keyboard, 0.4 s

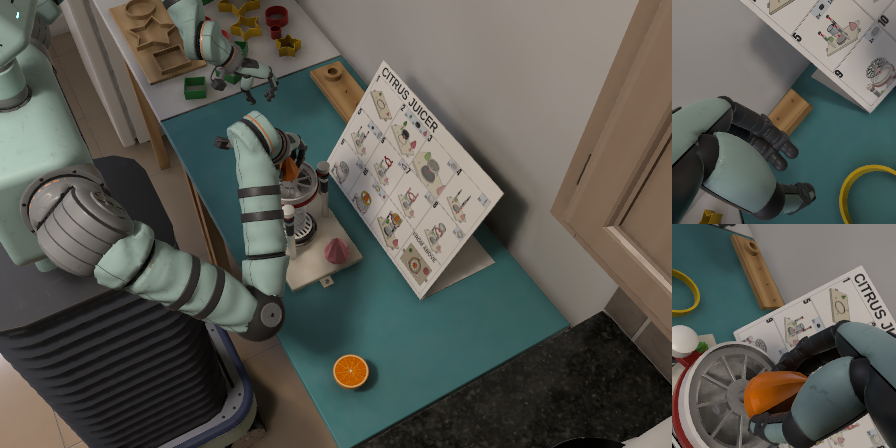R -101 972 844, 0 100 -1, 52 1 85, 33, tips 13 16 104, 18 61 105, 3 62 105. L -173 1010 1084, 0 100 0, -92 0 -39, 23, tips 13 -22 104, 18 -57 105, 3 -56 105. Base. Camera 1999, -1 81 59, 100 1 0

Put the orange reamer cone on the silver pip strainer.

R> f7 w9 x15
